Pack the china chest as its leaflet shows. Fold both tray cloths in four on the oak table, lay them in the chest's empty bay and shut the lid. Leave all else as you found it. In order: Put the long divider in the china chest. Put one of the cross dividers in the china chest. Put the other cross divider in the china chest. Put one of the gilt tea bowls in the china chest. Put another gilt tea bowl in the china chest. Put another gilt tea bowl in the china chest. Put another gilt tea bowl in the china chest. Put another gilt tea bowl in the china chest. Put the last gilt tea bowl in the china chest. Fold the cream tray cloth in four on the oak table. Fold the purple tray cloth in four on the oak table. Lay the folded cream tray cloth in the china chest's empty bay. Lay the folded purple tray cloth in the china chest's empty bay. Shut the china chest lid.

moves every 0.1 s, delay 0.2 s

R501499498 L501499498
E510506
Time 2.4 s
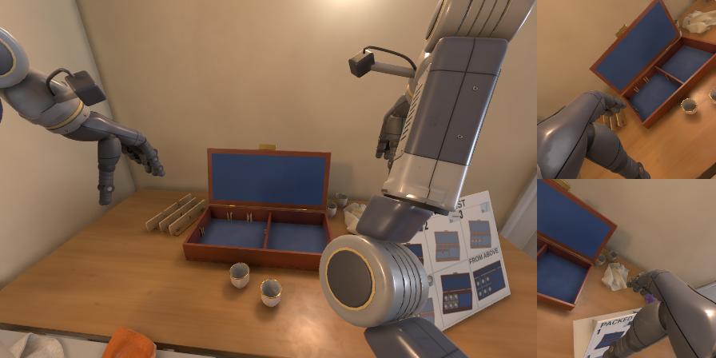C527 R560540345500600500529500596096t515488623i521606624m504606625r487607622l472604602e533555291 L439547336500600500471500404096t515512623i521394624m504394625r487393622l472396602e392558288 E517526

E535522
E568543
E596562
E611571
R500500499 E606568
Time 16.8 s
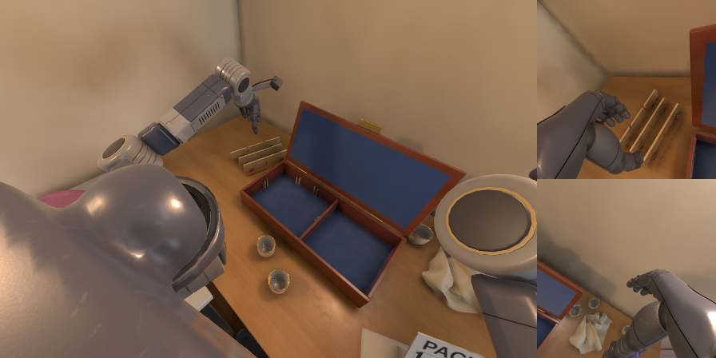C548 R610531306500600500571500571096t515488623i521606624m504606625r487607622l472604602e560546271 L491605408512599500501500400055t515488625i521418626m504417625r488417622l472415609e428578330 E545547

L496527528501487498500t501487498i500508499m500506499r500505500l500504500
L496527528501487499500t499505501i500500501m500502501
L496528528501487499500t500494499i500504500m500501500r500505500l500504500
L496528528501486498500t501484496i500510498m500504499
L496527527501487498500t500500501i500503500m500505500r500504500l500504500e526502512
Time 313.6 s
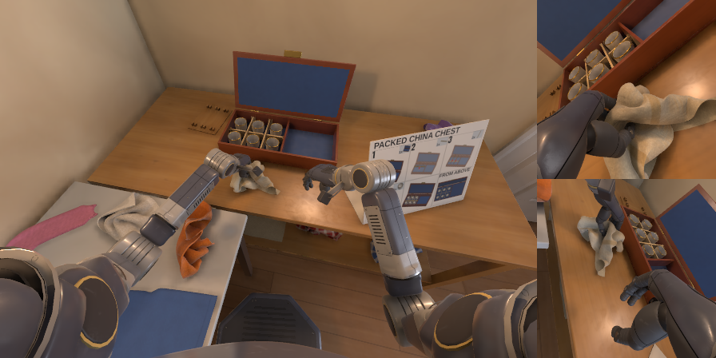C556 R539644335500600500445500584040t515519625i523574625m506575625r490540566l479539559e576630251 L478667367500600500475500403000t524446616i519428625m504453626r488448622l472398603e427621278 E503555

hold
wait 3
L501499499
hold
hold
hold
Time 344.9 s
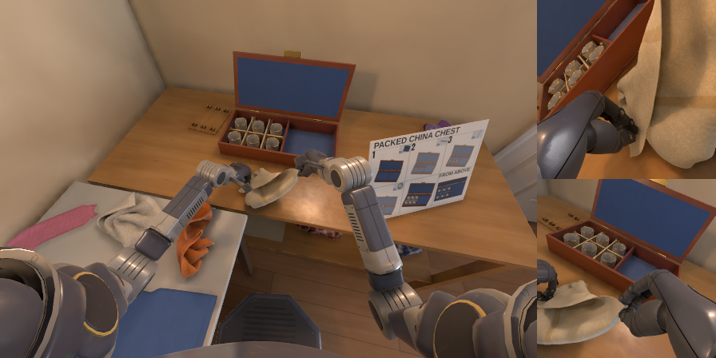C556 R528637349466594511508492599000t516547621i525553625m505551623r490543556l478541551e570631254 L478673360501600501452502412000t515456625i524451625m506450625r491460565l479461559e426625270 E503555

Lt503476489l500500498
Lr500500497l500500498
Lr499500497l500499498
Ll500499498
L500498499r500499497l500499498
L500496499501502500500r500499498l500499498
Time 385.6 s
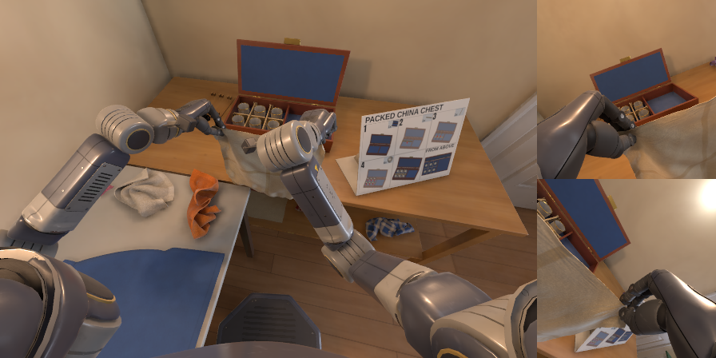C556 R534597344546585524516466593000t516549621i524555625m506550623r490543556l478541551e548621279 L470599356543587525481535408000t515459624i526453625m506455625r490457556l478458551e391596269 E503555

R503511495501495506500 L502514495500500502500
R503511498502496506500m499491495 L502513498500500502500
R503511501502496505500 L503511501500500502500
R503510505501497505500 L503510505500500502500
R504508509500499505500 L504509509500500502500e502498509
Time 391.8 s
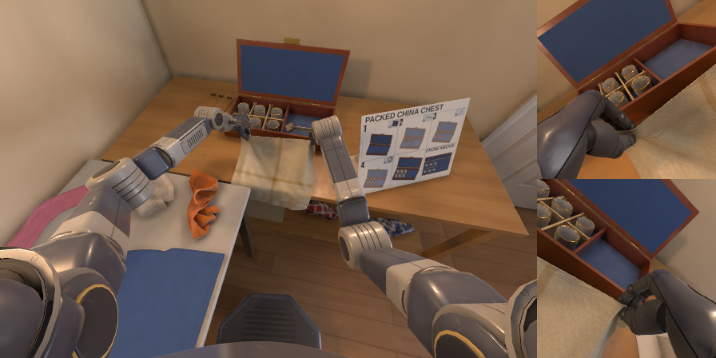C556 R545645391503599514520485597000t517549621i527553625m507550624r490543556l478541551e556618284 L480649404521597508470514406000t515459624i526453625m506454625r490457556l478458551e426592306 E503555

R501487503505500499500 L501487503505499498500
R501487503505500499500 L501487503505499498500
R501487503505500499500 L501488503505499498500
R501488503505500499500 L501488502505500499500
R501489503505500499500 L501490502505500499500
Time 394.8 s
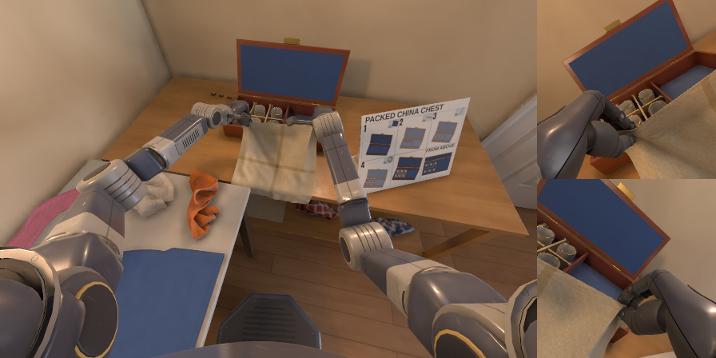C556 R546633398507594534518466592000t517549621i527553625m507550624r490543556l478541551e556618283 L481637411527593527475534409000t515459624i526453625m506455625r490457556l478458551e423592305 E503555

R502495506504500500500 L502495505503500499500
R501496504503500500500 L502496502502500499500
L501497501
hold
hold
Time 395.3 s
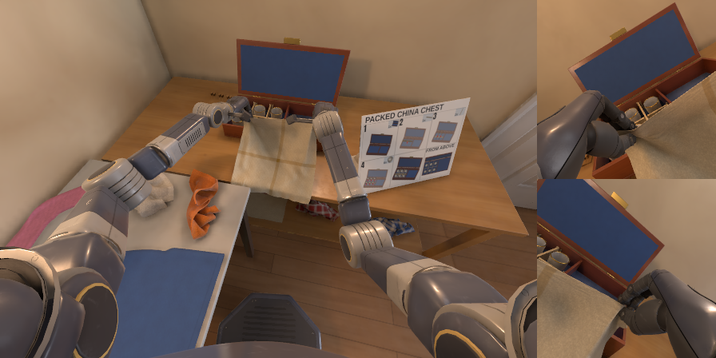C556 R547630402508591540518459590000t517549621i527553625m507550624r490543556l478541551e556618284 L482634415528590533476540411000t515459624i526453625m506455624r490457556l478458551e425592305 E503555

hold
hold
hold
hold
hold
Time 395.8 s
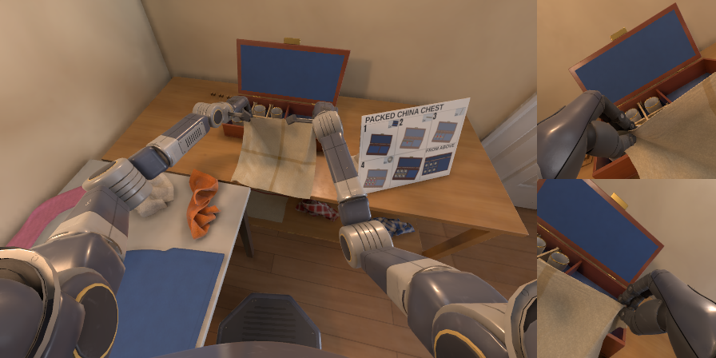C556 R547630402508591540518459590000t517549621i527553625m507550624r490543556l478541551e556618284 L482634415528590533477540411000t515459624i526453625m506455624r490457556l478458551e425592305 E503555

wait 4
R501502499499500500500 L501501497
R501504498 L500503497499500501500
R500508498498500501500 L500507498498500502500
R500512498496500501500 L501510498497501502500
R500515497495500501500 L501514497496501502500
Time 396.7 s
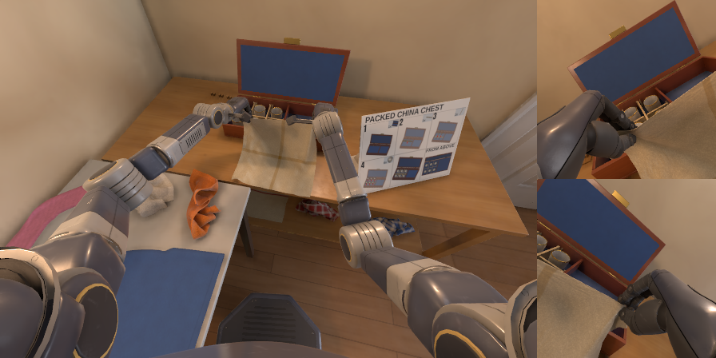C556 R547632402508592539518460590000t517549621i527553625m507550624r490543556l478541551e556618284 L482636415527591532476538411000t515459624i526453625m506455625r490457556l478458551e425592305 E503555

R500517497495500501500 L500515497495501503500
R500518496494500501500 L500516496495501504500
R499516496494500501500 L500515496495501503500
R499513494495500501500 L499513494496501503500
R499510491496500501500 L499508492497500502500e501497502
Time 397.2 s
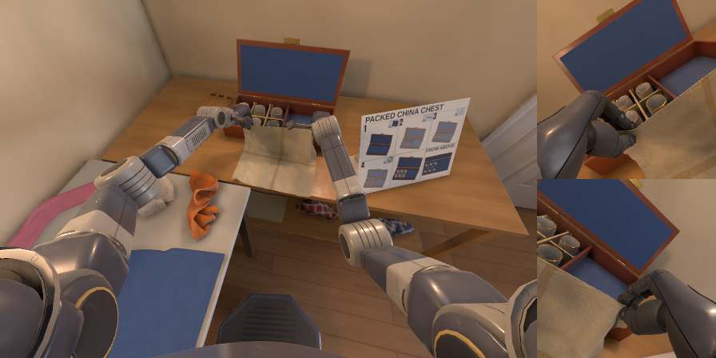C556 R547641400506596529519470594000t517549621i527553625m507550624r490543556l478541551e556617285 L482645413523595523473529408000t515459624i526453625m506455625r490457556l478458551e430592307 E503555

R498505487 L498503488498500501500
R497499484499500501500 L496498485499500501500
R496496482 L496496482
R496495481 L496495481
R496496481 L497495482
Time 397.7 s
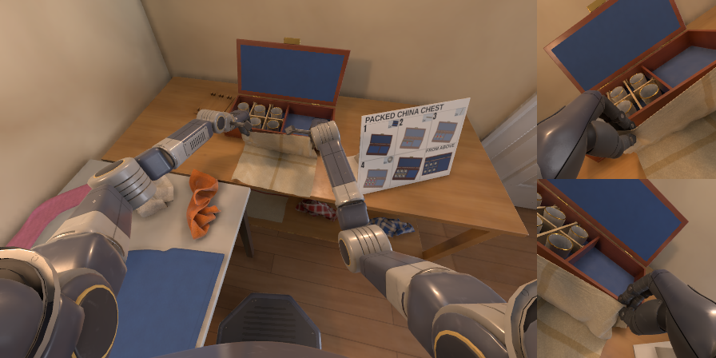C556 R545645394504597524519476595000t517549621i527553625m507550624r490543556l478541551e556619282 L480648408520596519472524407000t515459624i526453625m506455625r490457556l478458551e427592306 E503555

R497497481501500499500 L497496482
R497499481 L497499482501500500500
R497501480501500500500 L497501482502500499500
R496503480502500500500 L497502482502500499500
R496504481502500500500 L497504482502500499500e489508487
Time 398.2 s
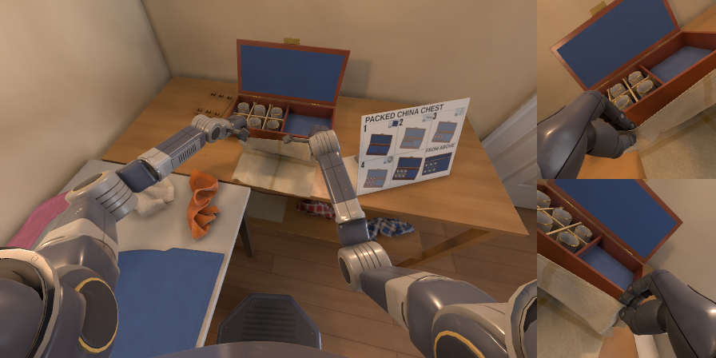C556 R543644384505597525519474595000t517549621i527553625m507550624r490543556l478541551e556625274 L479647399521596520472525407000t515459624i526453625m506455625r490457556l478458551e418595300 E503555

R497504481502500500500 L497504483502500499500
R497505481503500499500 L497504483502500499500
R497507481503500499500 L498505483502500499500
R497508482502500500500 L498506484502500500500
R497509483502500500500 L498508485502500500500
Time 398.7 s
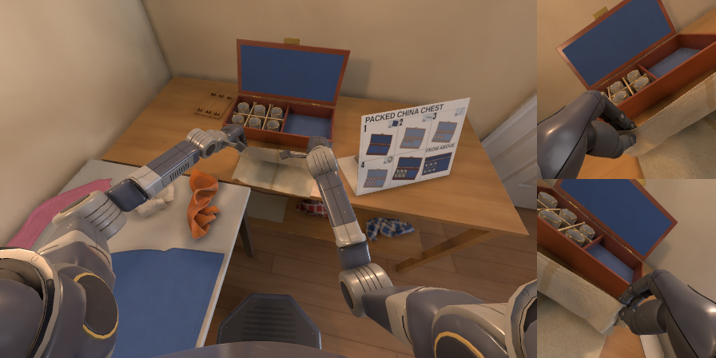C556 R541646374506595530519470593000t517549621i527553625m507550624r490543556l478541551e556630263 L477649390523594524473530409000t515459624i526453625m506455625r490457556l478458551e412601291 E503555

R497510484502500499500 L498510485502500499500
R497512484502500499500 L498511486502500499500
R497512484503500500500 L498510487503499499500
R498513485503500500500 L498511487
R498513486 L498511487502500500500
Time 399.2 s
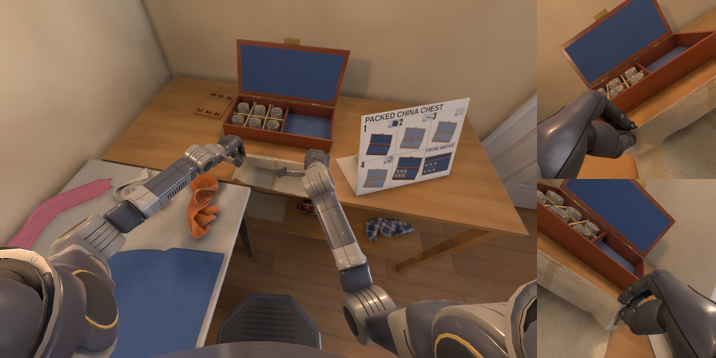C556 R539652365507594534519466592000t517549621i527553625m507550624r490543556l478541551e556633252 L475654383524593528474534410000t515459624i526453625m506455625r490457556l478458551e410609282 E503555

R498514487501500500500 L498512488502500500500
R498515488 L499513489
R499516489501500500500 L499514490
R499516491 L498514491
R499515492 L499512493
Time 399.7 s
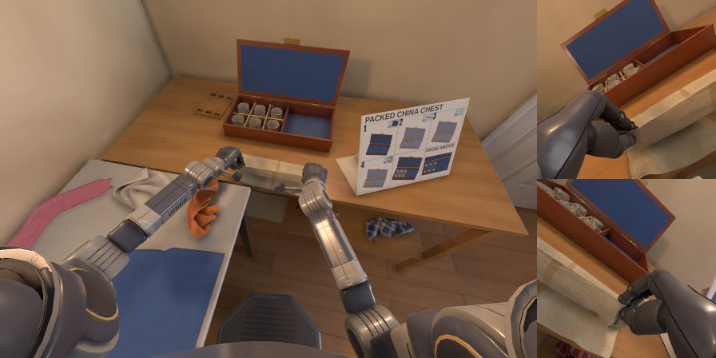C556 R538660359507593536518463591000t517549621i527553625m507550624r490543556l478541551e556634243 L474661377524592531474537411000t515459624i526453625m506455624r490457556l478458551e412616273 E503555

R499513493 L499511494
R499509495 L499508495
R500505497 L500504496
R500502498
L500500499
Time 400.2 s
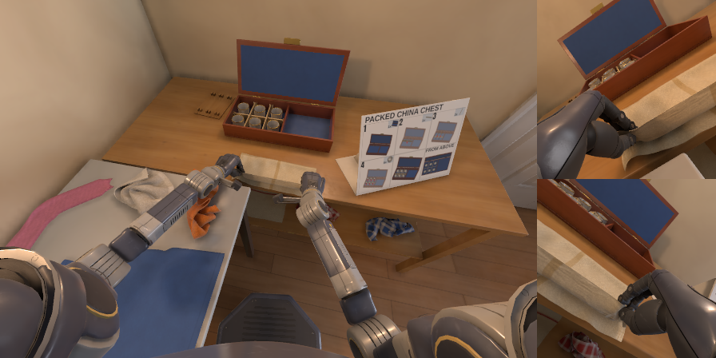C556 R537667355507593537518462591000t517549621i527553625m507550624r490543556l478541551e557634238 L473668374524592531474537411000t515459624i526453625m506455624r490457556l478458551e413619269 E503555

R501500499
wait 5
R500500498 L500500498501500499500
R500502496501500500500 L500501496
R499504494502500499500 L499503494502500500500
R499505493502500499500 L499504493503500500500
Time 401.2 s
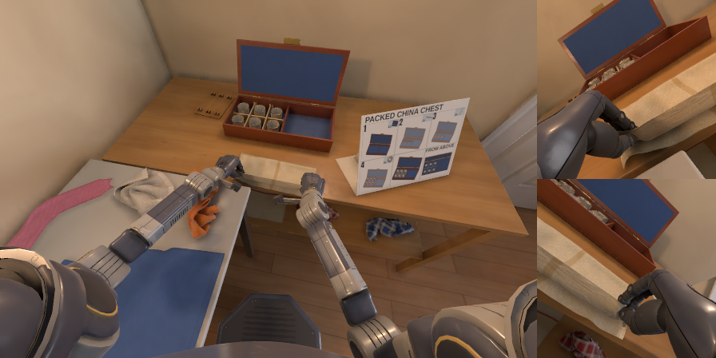C556 R537668355507593537518462591000t517549621i527553625m507550624r490543556l478541551e557634238 L473668373525592531475537411000t515459624i526453625m506455624r490457556l478458551e413619268 E503555

R499503494502500500500 L500504494
R499502496 L500502496501500499500
R500501498501500500500 L500501497
hold
hold
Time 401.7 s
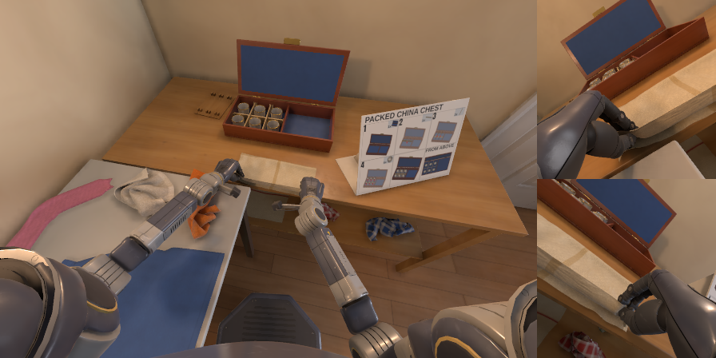C555 R537670353508591540518460590000t517549621i527553625m507550624r490543556l478541551e557634235 L473670371526590534475540412000t515459624i526453625m506455624r490457556l478458551e414621265 E503555

hold
Rt501516492i494489495m499493496r500499501 Lt503475489i494510495m499509494l500500501
Rt500502498i496497498m500502499r500499502l500500502 Lt501490495i497501499m500498498r500502504l501502502
Rt499485502i498508499m500512501r500499505l501497505 Lt500507499i499487501m501484500r500503508l501501505
Rt499479503i499511500m500515502r500498506l501498505 Lt500513500i501482501m501483501r500502506l501502504
R500500499t498476504i499510500m500516503r500499504 Lt499517502i500483500m501480502l500501503
Rt499486502m500508501l500500502 Lt499511501i499490499m500489501r500500502
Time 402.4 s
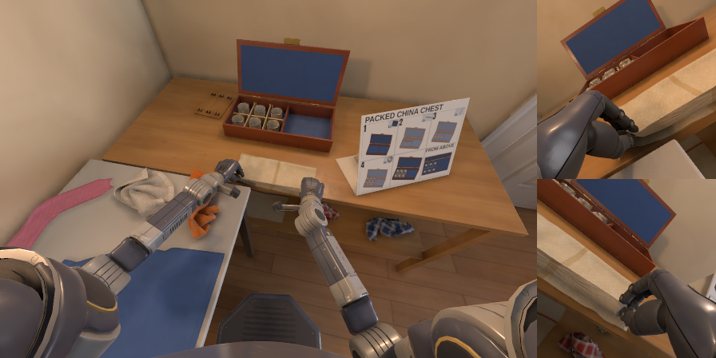C556 R537670353508591540518459590000t517548621i525557626m506552623r490542558l478541553e557634235 L473670371526590534475540412000t516458623i525448626m506451623r490459559l479459553e414621264 E503555

Rt500496500i500502500m500502500r500500502l500500502 Lt500503500i499497499m500496500r500500502l500500502
Rt500501500 Li499501500r500500502l500500502
Rr500500502l500500502 Lt500499500r500500502
Rr500500502 Ll500500502
hold
Rl501500501
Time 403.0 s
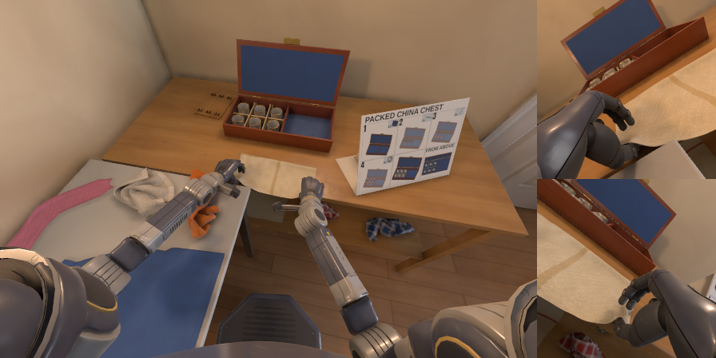C556 R537671352508591540518459590023t515528624i524566625m506566625r490541564l478539559e557634235 L473670371526590534475540412024t515472624i524434626m507434625r490460565l478460558e413621264 E503555

Rr500499501 Ll501501501
R500499498
R500499497 L500499497
R500499494t500499500i500501500 L500498494t500501500i500499499
R499499491 L500497491i500499499
R498500490m500501500 L500497490i500498500m500499500
R498500489t500499500 L500497489
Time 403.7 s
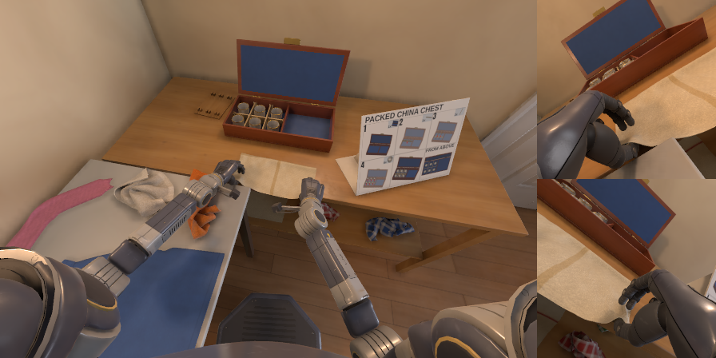C556 R536670351508591540518459589024t515527624i524566625m506566625r490540566l479539560e557634233 L473670369526590534475540412024t515473624i524434625m507434625r490460566l479461560e413621263 E503555

R499498489499499500500t500498500i500502500m500503500 L501496489499501501500t500505501i500498501m500497501
R500495488498497500500m500502500 L502494489498503502500t500507501
R502491488496496500500t500496500i500504500m500504500 L504490489497505503500t500512501i500497500m500496500e483487508
R504487488494494501500 L506485489496508504500t501515502i500497500e477478518
R505484489494492501500t500495500i500505500m500505500 L507482491495510505500t500513501i500495500m500495500
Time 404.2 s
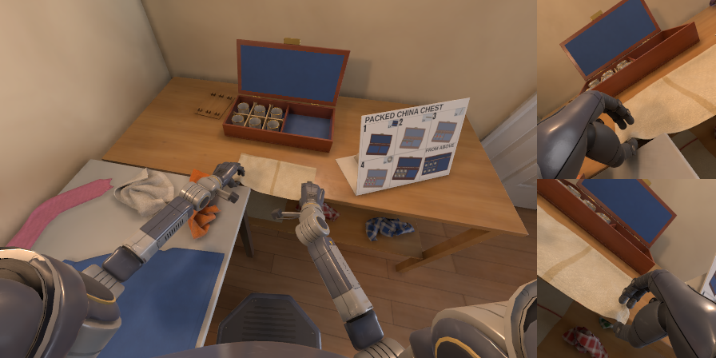C556 R536669345507592538515461591028t515525624i524568625m507569625r490540566l479539560e558633228 L473667364525591532472538412024t515469623i524431626m507431626r490460566l479461560e412621259 E503555

R505483489493492501500 L508481491495511505500t500503500
R505484489493492500500t500496500i500504500m500504500 L509483491495512505500t500501500i500495500m500495500
R506485489494491500500 L510487490496514505500
R507487489495491500500 L512490490498515505500t500502500i500496500m500496500
R507487490496492499500 L512492490499516505500
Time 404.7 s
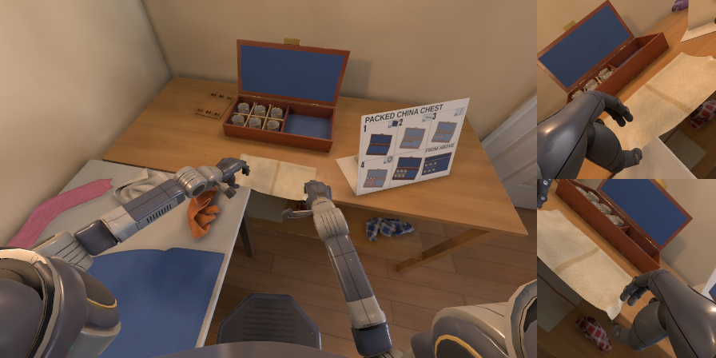C555 R538661339501596527502473596040t515520624i524574625m507575625r490540566l479539560e558633225 L477659359521596519451527417043t515483625i524425626m507425625r490460566l479461560e399606271 E503555

R506488490496492499500t500499500 L512494489499517504500t500504500i500496500m500496500
R507489490496491499500 L512495490499517504500
R508489490496491499500i500501500m500501500 L512495490499516504500t500505500i500496500m500496500
R507488491496492499500 L513494490499516504500t500503500
R507488491497492499500t500499500 L513494489499517504500t500504500i500496500m500496500e507495510
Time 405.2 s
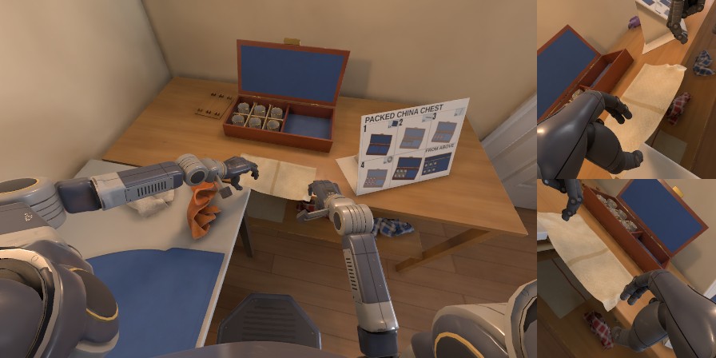C556 R542654333499598519485481597042t515518624i524575625m507576625r490540566l479539560e557633225 L483655353516598511425519436052t515486625i524420626m507420625r490460566l479461560e396583289 E503555

R507489490497492499500 L513494489500517504500e507504506
R507489490496492499500 L513494489500517504500t500504500i500496500m500496500e508507505
R507488490496492499500 L513494489499517503500e510506507
R507488491496492499500i500501500m500501500 L513495489499517503500t500504500i500496500m500496500
R507489491496492499500 L513495489499517504500
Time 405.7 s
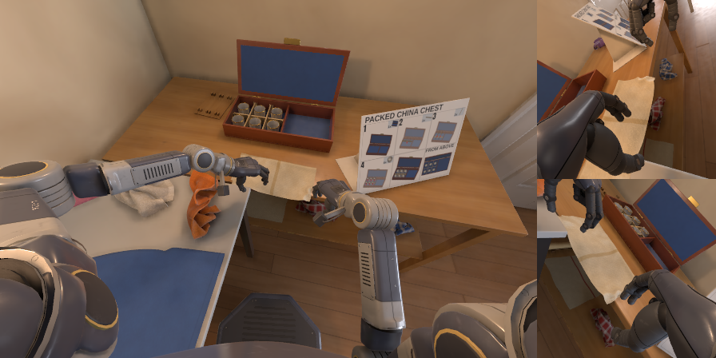C555 R545648328498599512470488595044t515517624i524576625m507576625r490540566l479539560e555633228 L490653348511599505408512464062t515491625i524415626m507415625r490460566l479461560e400579295 E503555

R507489490496491499500t500499500 L512495489500517505500t500504500i500496500m500496500
R507489490496491499500 L512495490500517505500
R507489491496492499500 L512495490499516504500t500504500i500496500m500496500
R507489491496493499500 L512495490499515504500e515494513
R505491492497494499500 L510495492500513503500t500503500i500497500m500497500
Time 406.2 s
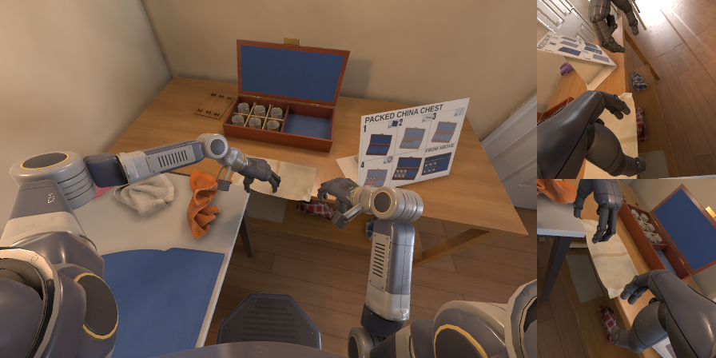C556 R549642323499600504455496589045t514517624i524577625m507577625r490540566l479539560e555634234 L497650342504600501400504496071t515496625i524410626m507410625r490460566l479461560e406580300 E503555

R503494494498495500500 L507497494500509502500
R502496496 L503498495500505501500
L501499497
hold
hold
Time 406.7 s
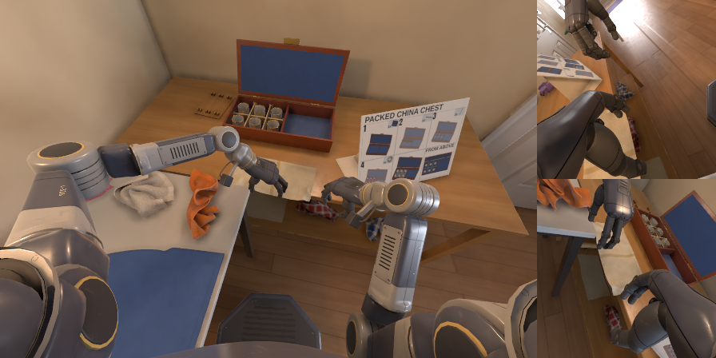C556 R551638320500600501447499585046t514517624i524577625m507577625r490540566l479539560e555634240 L500648339500600500401500513078t515499625i524407626m507407625r490460566l479461560e412578305 E503555

hold
hold
hold
L499500500
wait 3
B503499500
B512498501
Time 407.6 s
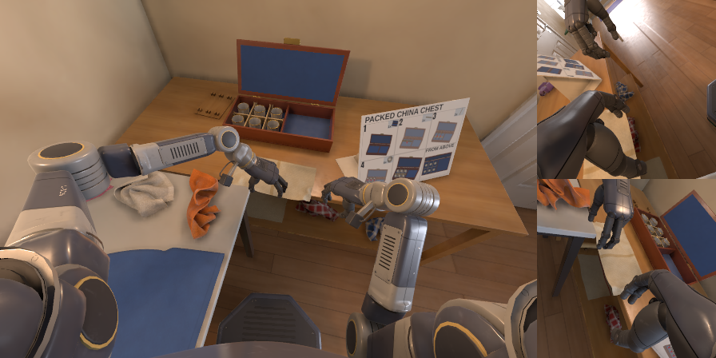C556 R551638320500600500447500585046t514517624i524577625m507577625r490540566l479539560e555634240 L500649339500600500401500513078t515500625i524407626m507407625r490460566l479461560e412578305 E503555

L501500500 B524496503
B535494504
R501502504499499500500 B543492504
B547491505
R501500500 B548491505
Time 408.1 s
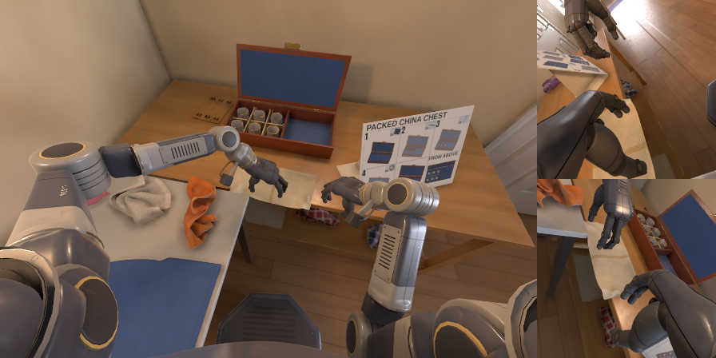C555 R551638320500600501447499585046t514516624i524577625m507577625r490540566l479539560e555634239 L500648340500600501401500513078t515500625i524407626m507407625r490460566l479461560e412578304 E503555

B545492505
B538493504
B528495503
B517497502
hold
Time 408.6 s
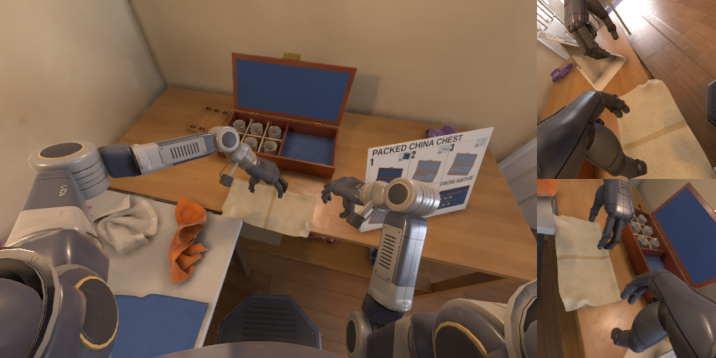C556 R551639319500600500447500585046t514517624i524577625m507577625r490540566l479539560e554634237 L500649338500600500401500513078t515500625i524407626m507407625r490460566l479461560e411578302 E503555

hold
hold
hold
hold
hold
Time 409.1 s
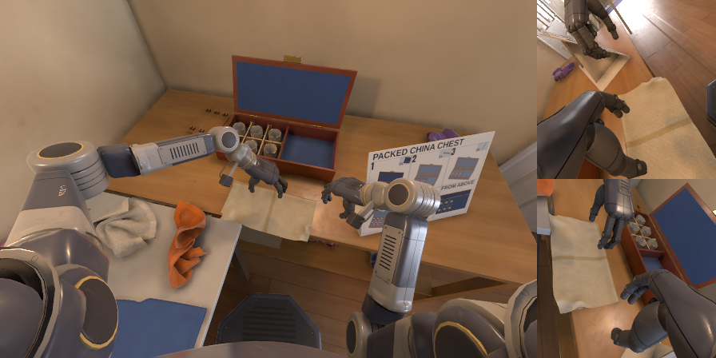C555 R551638320500600500447500585046t514516624i524577625m507577625r490540566l479539560e555634241 L500648339500600501401500513078t515500625i524407626m507407625r490460566l479461560e412578306 E503555

hold
hold
hold
hold
E503502
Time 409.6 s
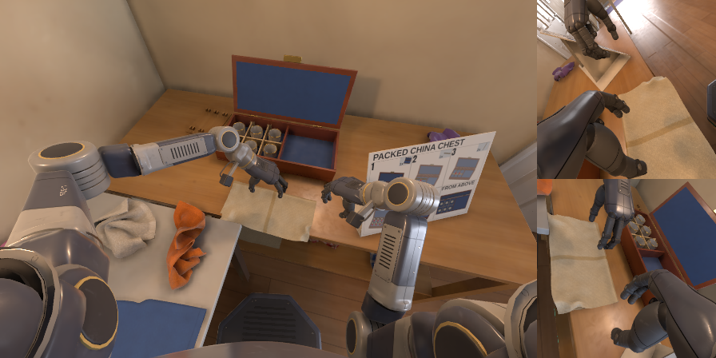C556 R551638320500600500447500585046t514516624i524577625m507577625r490540566l479539560e555634240 L500649339500600500401500513078t515500625i524407626m507407625r490460566l479461560e412578305 E503555

E513509
E524516
E525517
hold
hold
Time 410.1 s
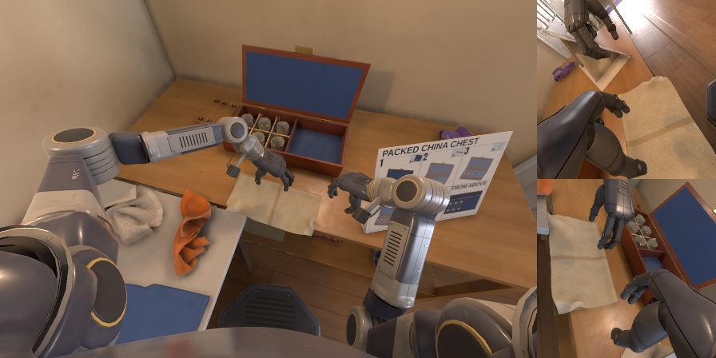C558 R557638317500600500452500588046t514516624i524577625m507577625r490540566l479539560e556633238 L507648339500600500402500519078t515500625i524407626m507407625r490460566l479461560e417577311 E507557

hold
hold
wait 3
L501503498500501500500
L501508497t500501500i500499500m499499500
L502515496500502500500
